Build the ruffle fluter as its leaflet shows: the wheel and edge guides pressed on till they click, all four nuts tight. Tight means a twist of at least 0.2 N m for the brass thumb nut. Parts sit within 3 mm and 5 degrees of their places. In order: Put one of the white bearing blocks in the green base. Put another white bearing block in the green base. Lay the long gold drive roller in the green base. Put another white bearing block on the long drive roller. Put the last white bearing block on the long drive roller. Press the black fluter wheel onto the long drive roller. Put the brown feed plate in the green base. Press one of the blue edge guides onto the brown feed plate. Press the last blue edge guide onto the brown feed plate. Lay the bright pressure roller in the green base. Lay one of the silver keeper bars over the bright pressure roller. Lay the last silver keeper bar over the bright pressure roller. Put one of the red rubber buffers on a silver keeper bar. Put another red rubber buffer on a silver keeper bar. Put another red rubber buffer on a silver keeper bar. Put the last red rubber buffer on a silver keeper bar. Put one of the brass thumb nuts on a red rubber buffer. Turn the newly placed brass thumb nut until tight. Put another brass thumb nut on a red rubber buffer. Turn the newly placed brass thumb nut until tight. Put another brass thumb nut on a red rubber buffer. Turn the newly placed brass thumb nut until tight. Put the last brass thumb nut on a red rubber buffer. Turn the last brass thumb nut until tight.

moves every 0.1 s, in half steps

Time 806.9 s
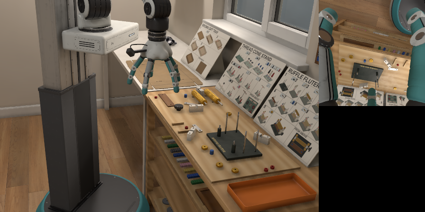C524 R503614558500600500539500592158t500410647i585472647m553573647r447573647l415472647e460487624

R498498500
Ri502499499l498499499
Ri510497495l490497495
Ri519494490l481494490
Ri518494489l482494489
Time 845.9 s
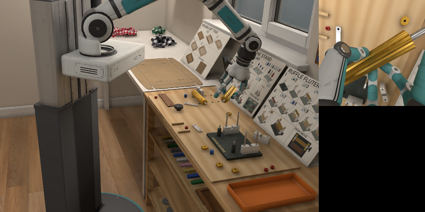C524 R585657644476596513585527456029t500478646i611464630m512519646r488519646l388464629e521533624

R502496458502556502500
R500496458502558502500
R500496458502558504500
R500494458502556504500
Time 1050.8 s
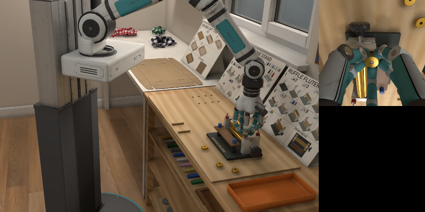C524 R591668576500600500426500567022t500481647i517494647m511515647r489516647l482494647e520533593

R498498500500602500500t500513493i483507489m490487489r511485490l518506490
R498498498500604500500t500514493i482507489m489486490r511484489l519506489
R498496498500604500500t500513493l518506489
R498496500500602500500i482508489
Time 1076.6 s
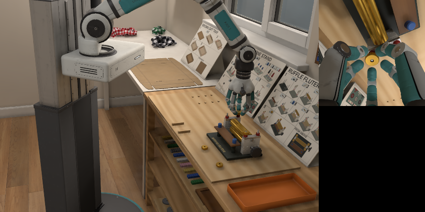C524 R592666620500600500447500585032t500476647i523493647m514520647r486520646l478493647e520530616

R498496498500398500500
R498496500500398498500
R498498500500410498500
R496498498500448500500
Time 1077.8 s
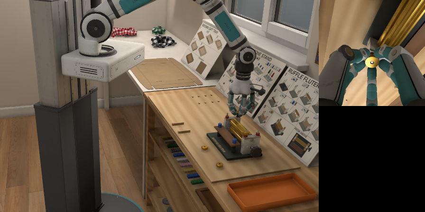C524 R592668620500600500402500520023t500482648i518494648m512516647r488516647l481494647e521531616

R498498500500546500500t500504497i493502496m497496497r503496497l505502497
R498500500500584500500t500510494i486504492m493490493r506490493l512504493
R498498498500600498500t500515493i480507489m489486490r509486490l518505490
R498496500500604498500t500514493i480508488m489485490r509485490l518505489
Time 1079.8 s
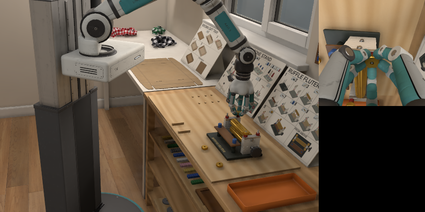C524 R592668621500600500576500435020t500483647i517495647m510515646r489515646l483494646e521531616

R500496498500604498500
R500496498500604500500
R500498498500602500500
R498498498500602498500
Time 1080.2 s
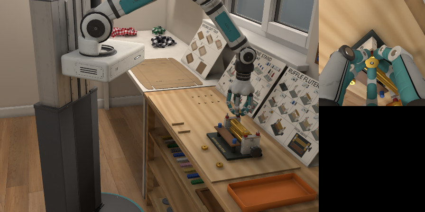C524 R592668621500600500509500400020t500483647i517495647m510515646r489515646l483494646e521532616

R498496498500604498500i482508489m491484490r509485490l517507490
R498496498500604500500
R498498498500602500500
R498498498500602498500
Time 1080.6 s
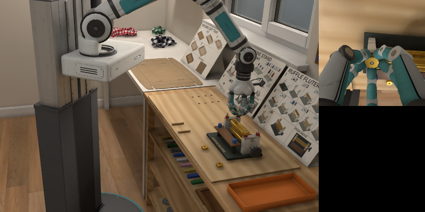C524 R592668621500600500436500423020t500483647i517495647m511515646r489515646l483494646e521532616

R498496498500604498500
R498498498500590500500
R498498498500552500500
hold
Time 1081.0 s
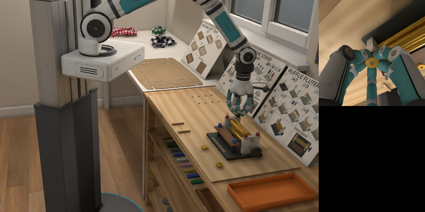C524 R592668620500600500404500473020t500483647i517495647m511515646r489515646l483494646e521532616

hold
Rt500512494i484507490m492485491r509486491l516506491
Rt500505497i493503496m496493496r504493496l507503496
R496496500t500499500i500500501m500500501r500500501l500500501
R496494500500492500500i501500500m500501500r499500500l499500500
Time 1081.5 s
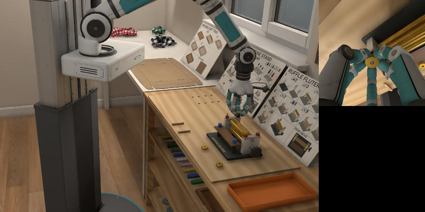C524 R592668620500600500404500473023t500481647i518494648m511516647r488516647l482494647e521531616

R498492498500454500500r499500500
R498490498500414500500t500500499i500500499m500500499r500501499l500500499
R498490500500398500500t500499499i501499499m501501499r500502499l499500499
R496494500500396500500t500496499i504498499m503503499r498504499l496499499
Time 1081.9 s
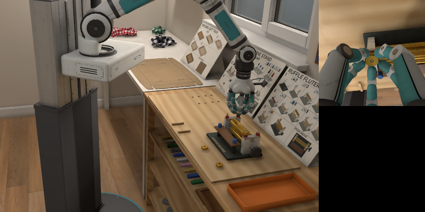C524 R592666621500600500437500422025t500480646i519494647m512517646r488518646l480493646e520531616

R498496498500398500500t500496500m503503500
R498498498500398500500m502502500r499501500l498499500
R498498498500398500500m500500501
R496498498500396500500
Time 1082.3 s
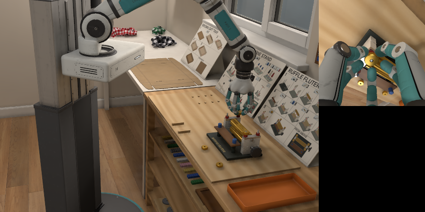C524 R592666620500600500510500400031t500477646i522493646m514520647r486519646l478492646e520530616

R498498498500396500500m500499500
R498498500500398500500r500500501
R498498500500398500500
R498498498498398500500
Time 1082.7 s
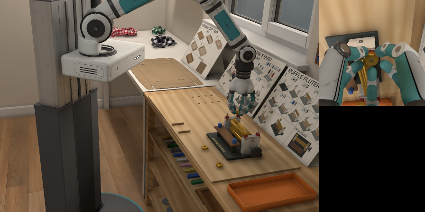C524 R592666620501600500577499436031t500477646i522493646m514519646r486520647l478492646e520530616

R498498498498398500500
R496498500500396502500
R496498500500396502500
R498498498500398500500
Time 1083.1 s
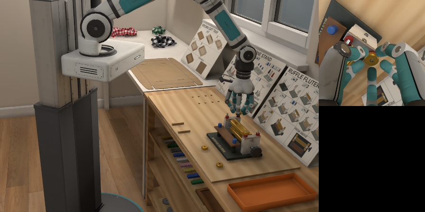C524 R592667621500600500600500509031t500477646i522493646m514519646r486519647l478492646e520531616

R498498498500398500500
R498496498500398500500
R498496500500396500500
R498498500500396500500
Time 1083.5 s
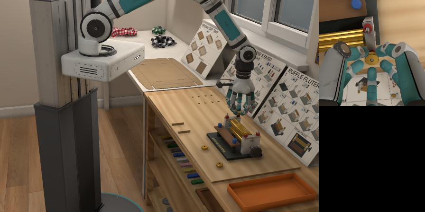C524 R592666621500600500565500576031t500477646i522493646m514519646r486519647l478492646e520530616

R498498498500398500500
R498498498500398500500
R498498498500398500500
R498498500500396500500
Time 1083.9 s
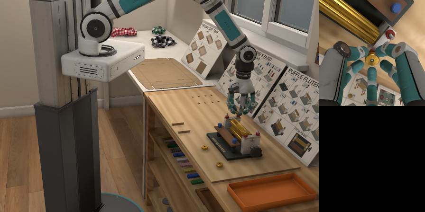C524 R592667620500600500493500600031t500477646i522493646m514519646r486519647l478492646e521531616

R498498500500396500500
R498498498500398500500
R496498498500398500500
R496496498500398498500
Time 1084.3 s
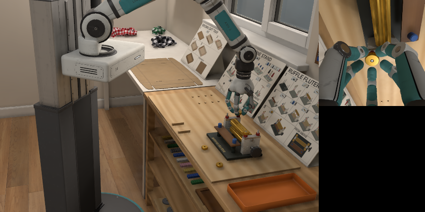C524 R592667620500600500425500566031t500477646i522493646m514519646r486519647l478492646e521531616

R498496500500398498500
R498498500500410500500
R498498498500448500500
R498498498500484500500
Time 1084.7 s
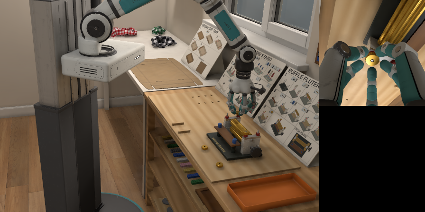C524 R592666620500600500402500520031t500477646i522493646m514519646r486519647l478492646e520531616

hold
hold
R498502498t500502500i498501500m499499500r502498499l501501500
R498508498t500505500i496501500m497496500r503495499l504502500
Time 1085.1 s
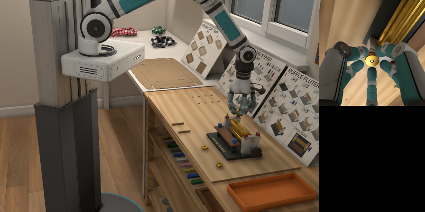C524 R592667620500600500402500520029t500478646i522493646m513518646r487519646l478493646e521531616

Rr503496500
Rt500505500i496501500m497496500r502496500l504501500
Rt500499500i496502500m500500499r500501500l504501500
R498498500500508500500t500499500i496502500m500500499l500499500
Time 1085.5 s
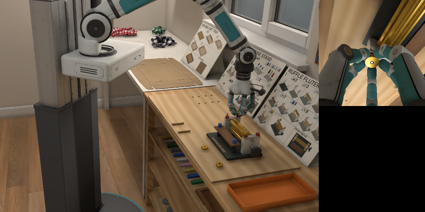C524 R592668620500600500402500521024t500480647i518494647m512517647r488517647l481494647e521531616

R498498500500546500500t500504498i496501498m496495498r503495498l504501498
R498498500500584500500t500510496i490503494m492489494r507489494l511503494
R496498500500600498500t500513494i485506490m489485491r510485491l516505491
R498498500500604498500t500513493i483507489m488484489r511484489l517506490
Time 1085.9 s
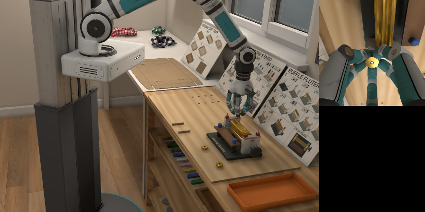C524 R592668620500600499432501573020t500483646i516493646m511515646r490515646l483494646e521531616

R498498500500604500500i484507490
R498496500502604500500r510485490
R498496500502602500500
R498496500500602500500i485508490
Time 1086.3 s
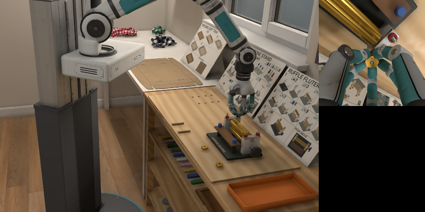C524 R592668620500600500503500600020t500483646i516493646m511514646r490515646l483494646e521532616

R498498500500604500500
R498498500500604498500
R498496500500602498500
R498496500500602500500
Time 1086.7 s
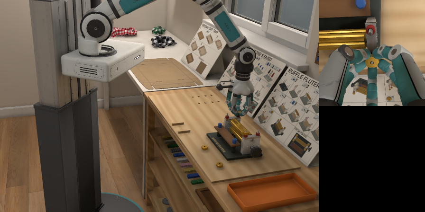C524 R592668620500600499572500569020t500483646i516493646m511514646r490515646l483494646e521531616

R500498500502604500500
R500498500502604500500
R498496500500602500500
R500496500500602500500t500513493i486508491m489485489r509484490
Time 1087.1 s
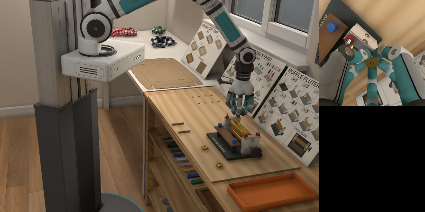C524 R592668620500600500600500498020t500483646i516493646m511515646r490515646l483494646e521532616

R500498500500604498500
R498496498500604498500
R498496498500602498500
R500498498500602500500
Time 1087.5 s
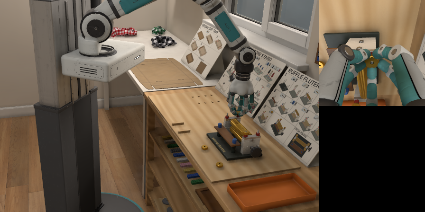C524 R592668621500600499570500429020t500483646i516493646m511515646r489515646l483494646e521532616

R498496498502604500500
R498496498502604498500
R498498498500602498500
R498498498500602500500
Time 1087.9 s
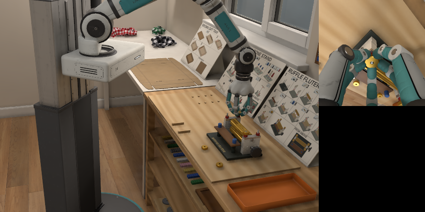C524 R592668621500600500500500400020t500483646i516493646m510515646r489515646l483494646e521532616

R498498498500604500500i486508492m490484490r510485490l515507491
R498498498500604500500
R498498498500602500500
R498498498500602500500
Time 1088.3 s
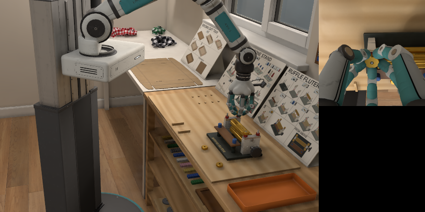C524 R592668620500600500430500429020t500483646i516493646m511514646r490515646l483494646e521532616

R498498498500604500500
R498498498500590498500
R498498498500552498500
hold
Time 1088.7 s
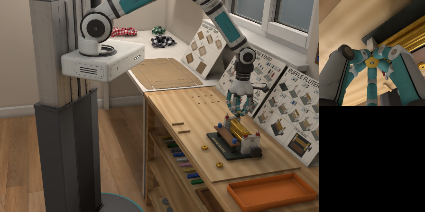C524 R592668620500600500403500474020t500483646i516493646m511515646r490515646l483494646e521532616

hold
Rt500512494i488507493m490485490r509485491l514506492
Rt500505497i494503497m495493496r504493496l506503497
R498496498t500499500i500500501m500500501r501500500l500500501
R498494500500492500500i501500500m501500500r500501500l499500500
R498492500500456500500m501500499
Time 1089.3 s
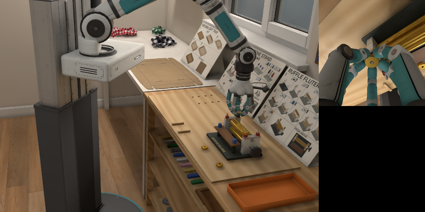C524 R592668620500600500404500472023t500481647i518493647m512516647r489517647l482494647e521531616

R498490498500416500500t500500499i501500499m500500499r500500499l500500499
R496490498500398500500t500498499i502499499m501501499r499501499l499500499
R496494498500396500500t500496499i503499499m502503499r498503499l497499499
R498498500500396500500t500497500i503499500m502502500r498502500
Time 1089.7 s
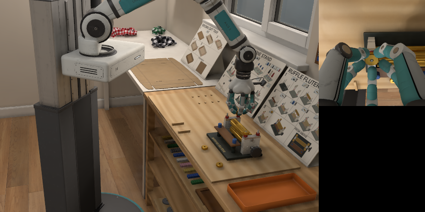C524 R592667620500600500445500417027t500479646i520492646m513517646r488518646l480493646e520531616

R498498500500394500500m501502500
R498498498500394500500t500499501l499500501
R498498498500394500500i501501501
R498498498500394500500
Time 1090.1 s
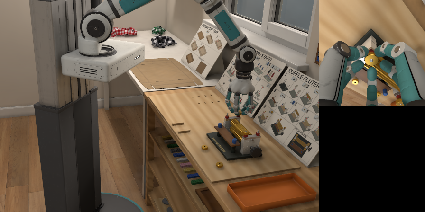C524 R592667620500600500521500402031t500477647i522492646m514519646r486519646l478493646e521531616

R498498500500396500500
R498498500500396500500
R498498500500394500500
R496496498500394500500l499500500
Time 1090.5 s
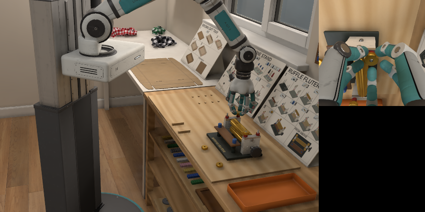C524 R592667621500600500585500447031t500477647i522493647m514519646r486519646l478493647e521531616

R496496498500396500500
R498498498500396500500
R498500498500394500500
R498498498500394500500
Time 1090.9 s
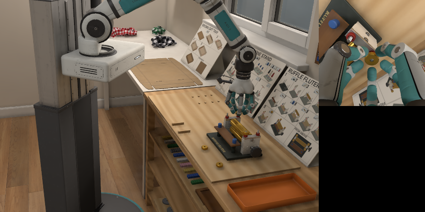C524 R592667620500600500597500524031t500477647i522493647m514519646r486519646l477493647e521531616

R498496500500394500500
R498496500500396500500
R498498500500396500500
R498498498500394500500
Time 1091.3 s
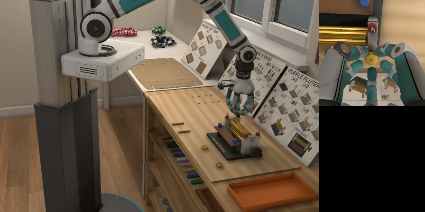C524 R592667621500600500551500586031t500477647i522493647m514519646r486519646l477493647e521531616

R498498498500402500500
R498498498500440498500
R496498498500478498500
hold
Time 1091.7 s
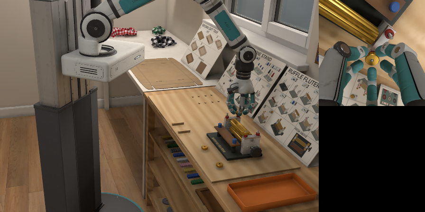C524 R592667620500600500506500600031t500477647i522493647m514519646r486519646l477493647e520531616

R498498500
Rt500502500i498501500r500499501l502500500
R498504500t500505500i495502500m498497501r502497501l505501500
R498508498t500505500i495502500r503496500
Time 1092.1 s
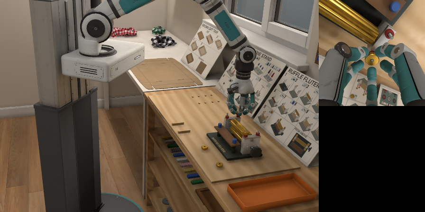C524 R592667621500600500506500600029t500479647i520494647m514519646r487518647l479493647e521531616

Rt500505500i494502500m497496500r504495500l505502500
R498498500500502500500t500500499i499500500m496495500r504495500l505502500
R498498500t500502499i496501498m498498499r501498499l502501499
R498500500500508500500t500507496i490503494m495493495r505493494l508503495
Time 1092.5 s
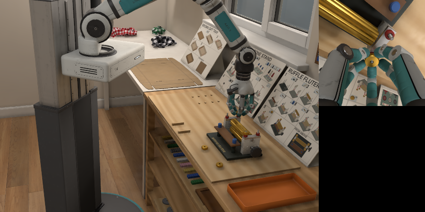C524 R592668620500600500507500600023t500480647i519494648m512516648r489515648l482494648e521532616

R498498498500542500500t500512495i484505491m492489492r508489492l513504492
R498498500500580500500t500510495i486505492
R498496500500600500500t500510495i485506492r507489493l513503493
R498496500500604500500t500511494i484507491m491488492r508487492l515503492
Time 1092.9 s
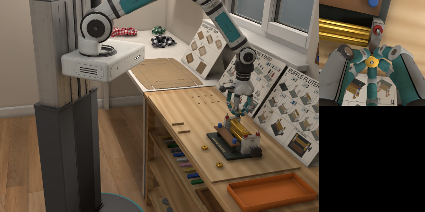C524 R592668620500600500555500584020t500482646i517494647m511515646r490515646l482495646e521532616

R498496500500604498500t500513494i482507490m490487491r509486491l517504491
R498496500500604498500t500513493i482507489m490486490r510485490l518504490
R500496500500604500500
R500496500500604500500
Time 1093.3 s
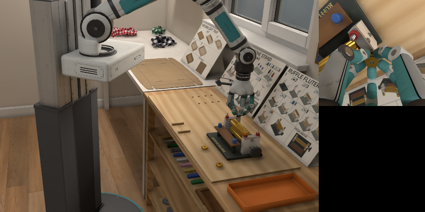C524 R592668620500600499598501520020t500482647i517494647m510515646r489514646l482494646e521532616

R498496498500604498500
R498496498500604498500
R498496500500604500500
R498496500500604500500
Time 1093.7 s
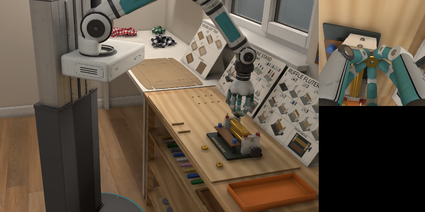C524 R592668620499600499584500445020t500482646i517494647m510515646r490515646l483494646e521532616

R498496500500604498500
R498496500500604498500i483509489m491486491r509484490l518503489
R498496498500604498500
R500496498500602498500
